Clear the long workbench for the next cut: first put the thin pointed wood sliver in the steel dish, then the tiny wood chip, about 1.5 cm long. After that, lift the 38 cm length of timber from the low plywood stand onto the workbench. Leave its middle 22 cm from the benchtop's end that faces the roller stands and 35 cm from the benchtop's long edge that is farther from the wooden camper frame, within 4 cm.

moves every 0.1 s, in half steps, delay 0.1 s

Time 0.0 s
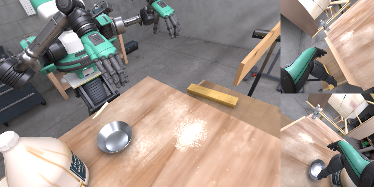C543 R467565344500600501568501426096t515488623i521606624m504606625r487607622l472604602e376557351 L514566420500600500433500575096t515512623i521394624m504394625r487393622l472396602e498567508

hold
Rm500498500
Ri498500500m500481499r500489501l500498501
Ri496500500m500456485r500458494l502476507
Ri495500500m502444462r502436467l506446496
Rm502458456r503448447l507438468
Ri498500500m502481468r502475456l504462454
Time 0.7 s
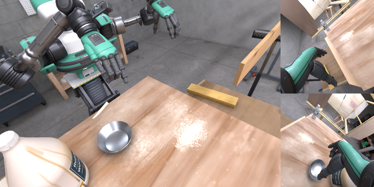C543 R467565344500600501568501426073t515488623i516605624m505548592r489543592l477551598e376557351 L514566420500600500433500575096t515512623i521394624m504394625r487393622l472396602e498567508

Rl502488462
Rm500499494l500500484
Ri500499500m500500495r500501495l501500494
R493508504500498500500t500506501i499494501
R480522511500496500500t500511501i499489501
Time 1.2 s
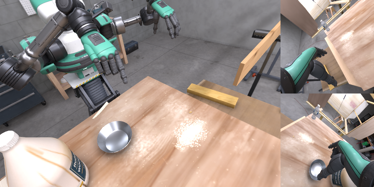C543 R467565344500600501568500427069t515489623i515603624m506543575r490540567l479539560e376558350 L514566420500600500433500575096t515512623i521394624m504394625r487393622l472396602e498567508

R465540516500492500500t500512501i500485498
R454552523500490500500t500511499i500486493 L498498500
R445562527500488500500t500511494i500487486
R437570531500486500500t500513486i501489485
R434578534500486502500t500511484i501490490
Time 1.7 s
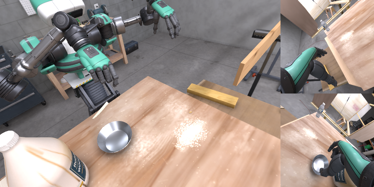C543 R456577349501600500573500432040t515507621i515581615m506543574r490540566l479539559e366565345 L514566420500600500433500575096t515512623i521394624m504394625r487393622l472396602e498567508

R432580536500486502500t501509488i502490496
R432578536500486502500t501510494i500497499
R432578534502484501500t500506499
R432578534502484501500t500504499i501494498m500500499r500501498l500500499
R432578534500486502500t500499500i500497500m500500501r500501500l500500501
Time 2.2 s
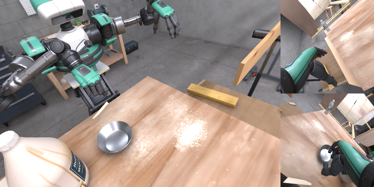C543 R437600359500600500582500443021t516522607i517572607m506543574r490540566l479539559e341578343 L514566420500600500433500575096t515512623i521394624m504394625r487393622l472396602e498567508

R434580534500486500500t501501499l500500501
R436582533500486500500t501502500m500500501r500500501l500500501
R445586527500486502500t501505498i501495498m500500498r500500499l500500499
R458588522500486502500t500501500i500501500m500500499r500499500l501500500
R473584515500488500500i500501500
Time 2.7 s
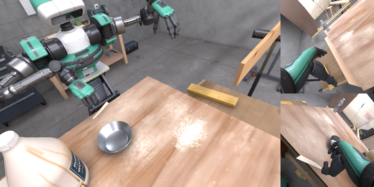C543 R423619366500600500588500453016t517525606i517567607m506543574r490540566l478539559e324582346 L514566421500600500433500575096t515512623i521394624m504394625r487393622l472396602e498567508

R483574508500490500500m500500501
R492558502
R498542500
R500524500500498500500
R500510500
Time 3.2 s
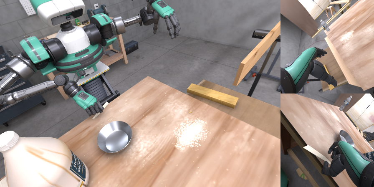C543 R420635367500600500591500458018t517524606i517570607m506543574r490540567l479539560e316586350 L514566420500600500433500575096t515512623i521394624m504394625r487393622l472396602e498567508

R500502500500500500500
hold
hold
R500502500
R500506500
R502508501
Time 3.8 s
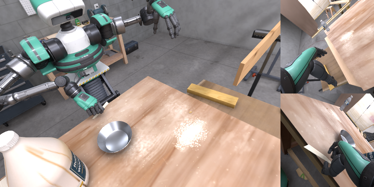C543 R420636367500600500591500458018t517524606i517570607m506543574r490540567l479539560e316586350 L514566420500600500433500575096t515512623i521394624m504394625r487393622l472396602e498567508

R502508501
R502510501
R500510502
R501510504
R500510502
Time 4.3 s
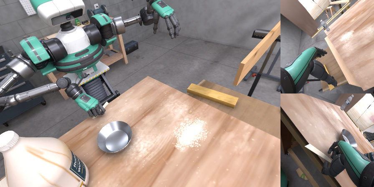C543 R421638368500600500591500458018t517524606i517570607m506543574r490540567l479539560e317588350 L514566420500600500433500575096t515512623i521394624m504394625r487393622l472396602e498567508

R500512502
R500512500
R500510500
R500498500
Ri500501501
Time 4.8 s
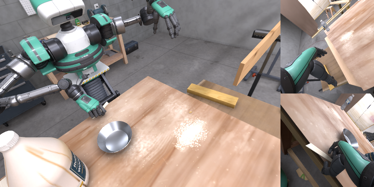C543 R421640368500600500591500458018t517524606i517569607m506543574r490540567l479539560e317588350 L514566421500600500433500575096t515512623i521394624m504394625r487393622l472396602e498567508

hold
hold
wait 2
Rt500504500i500497500
Rt500505500i500495500
hold
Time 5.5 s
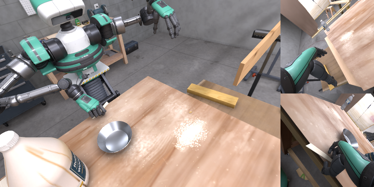C543 R421639368500600500591500458016t517525606i517569607m506543574r490540567l479539560e317588350 L514566421500600500433500575096t515512623i521394624m504394625r487393622l472396602e498567508

Ri501495500
Ri501495500
Rt501502500
Rt500503500i500495500
Rt500503500i500495500
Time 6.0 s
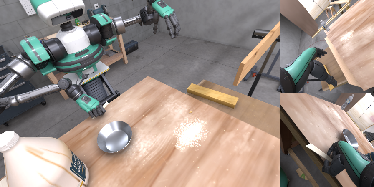C543 R421639368500600500591500458008t517530606i518562607m506543574r490540567l479539560e317588350 L514566420500600500433500575096t515512623i521394624m504394625r487393622l472396602e498567508

Rt500503500
Rt500503500i500495500
Rt500501499i500499499r500501499
R498502500t501503498i501497498m500500497r500500497l500500498
Rl500500497
